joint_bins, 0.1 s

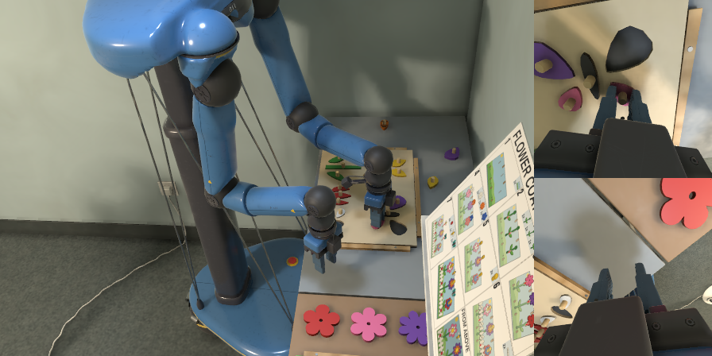R joints 20 -16 128 0 -112 13, 309 -300 72, 0 0 -100, -54 -84 0, 35. L joints -41 18 82 0 -100 26, 430 -91 30, 0 0 -100, -27 -96 0, 20. Torso joints 665. Base. Camera 496 -1203 1185, -24 72 -65, 97 21 -13

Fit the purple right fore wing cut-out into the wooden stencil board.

128 128 128 128 128 128 94 128 129 135 128 121 128 55 128 128 128 128
